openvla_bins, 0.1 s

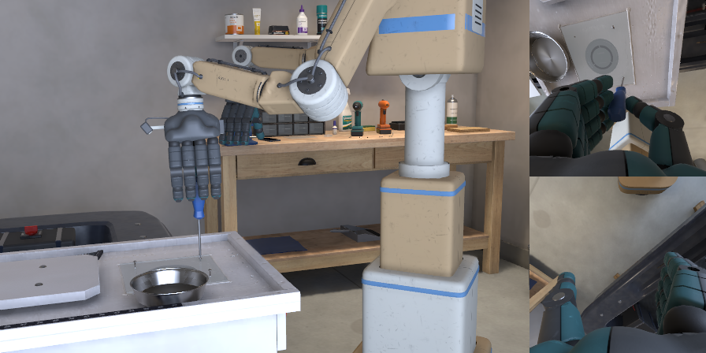R -60 -142 2007, 2 99 16, -46 15 -87, 156, tips 0 -96 181, 43 93 184, 14 93 184, -14 93 184, -43 93 184. L -157 27 1347, 6 99 8, -14 -7 99, 19, tips 0 27 179, 43 -19 184, 14 -18 184, -14 -19 184, -43 -18 184. Camera 415, -2 -99 -16

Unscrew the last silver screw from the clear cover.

128 128 128 128 128 128 255 128 128 128 128 128 128 128 128 128 128 128 128 128 128 128 127 128 128 130 171 134 7 128 128 128 128 128 128 128 128 128 128 128 128 128 128 128
